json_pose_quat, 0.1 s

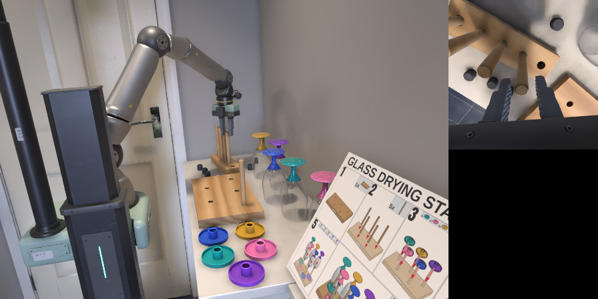R 381 -437 173, 0 1 -100, -72 -69 0, 29. Base. Camera -923 -211 489, 95 -15 -28, -18 -98 -8
{"arm": {"position": [0.381, -0.437, 0.173], "rotation": [0.003, -0.919, 0.394, 0.001], "gripper": 0.029}, "base": [0.000, 0.000, 0.000]}

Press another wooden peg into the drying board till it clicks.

{"arm": {"position": [0.381, -0.437, 0.151]}}
